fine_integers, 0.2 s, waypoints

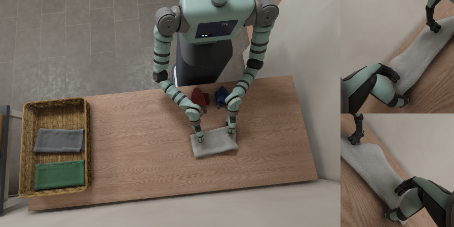R 579 -101 20, 22 3 -98, 96 17 22, 47, tips 13 10 105, 18 69 105, 3 70 105. L 552 90 20, 24 1 -97, -97 -3 -24, 43, tips 13 -13 104, 18 -68 105, 3 -68 105. Base. Camera 654 -273 1186, -20 1 -98, 10 99 -1
57889,-10077,2042,19124,22903,2520,4692,1277,1008,10453,1785,6907,10526,342,7014,10518,55225,9006,1950,-21200,20554,-2506,4264,1271,-1257,10401,1772,-6770,10528,346,-6792,10513,0,0,0

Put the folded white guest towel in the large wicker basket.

58103,-9996,1875,19112,22886,2577,4072,1277,1408,10453,1787,6644,10525,342,6814,10518,55430,9080,1888,-21212,20559,-2516,3800,1271,-1557,10401,1774,-6501,10537,345,-6604,10522,4,22,1
